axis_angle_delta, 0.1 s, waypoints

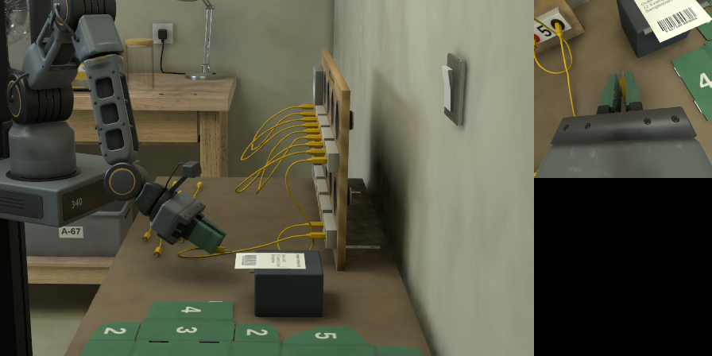R 567 -168 73, 85 15 -50, 17 -99 -1, 11. Base. Camera 1282 -1488 568, -41 88 -25, 91 42 1

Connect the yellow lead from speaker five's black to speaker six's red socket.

position: -6.9 7.8 9.0; rotation: 0.45 -0.88 -0.12 7.8; gripper: 0.0
